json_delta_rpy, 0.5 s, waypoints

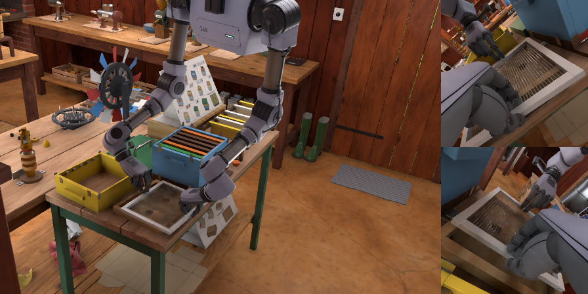R 310 -129 50, -4 17 -98, -17 97 18, 8, tips 15 37 124, 22 62 127, 5 59 125, -11 40 66, -27 37 59. L 268 99 40, 3 -15 -99, -17 97 -15, 9, tips 14 -33 124, 21 -58 125, 5 -57 125, -12 -42 56, -28 -40 52. Base. Camera 1158 972 962, -68 -58 -46, -68 73 8

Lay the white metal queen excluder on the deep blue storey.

{"right": {"position": {"x": 0.0, "y": -3.2, "z": 3.4}, "rotation": {"roll": -1.5, "pitch": -0.7, "yaw": -0.3}, "grip": 0.00, "thumb": {"thumb_x": 2.5, "thumb_y": 22.1, "thumb_z": -9.2}, "index": {"index_x": -1.0, "index_y": -15.7, "index_z": -6.1}, "middle": {"middle_x": 0.0, "middle_y": -10.2, "middle_z": -5.0}, "ring": {"ring_x": -0.1, "ring_y": 0.0, "ring_z": -5.2}, "little": {"little_x": -0.1, "little_y": 0.4, "little_z": -4.2}}, "left": {"position": {"x": 0.0, "y": 1.2, "z": 13.0}, "rotation": {"roll": 0.2, "pitch": 0.0, "yaw": 0.0}, "grip": 0.00, "thumb": {"thumb_x": 3.9, "thumb_y": -28.5, "thumb_z": -12.0}, "index": {"index_x": -1.0, "index_y": 13.4, "index_z": -5.3}, "middle": {"middle_x": 0.0, "middle_y": 14.3, "middle_z": -7.2}, "ring": {"ring_x": 0.1, "ring_y": 0.0, "ring_z": -0.1}, "little": {"little_x": 0.4, "little_y": 0.7, "little_z": 0.6}}, "base": {"forward": -0.1, "left": 0.1, "turn_left": 0.0}}
